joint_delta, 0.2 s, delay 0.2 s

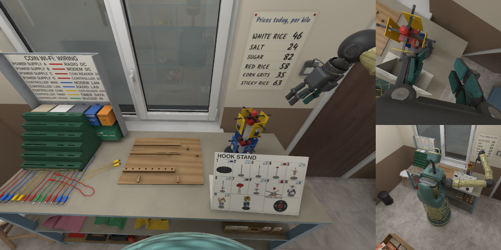R joints 127 76 75 109 -83 -86 22, 687 -477 480, 37 8 -93, 19 -98 -1, 60. Torso joints 657. Base. Camera 136 0 772, 78 1 -63, 1 -100 0

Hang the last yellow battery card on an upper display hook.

done
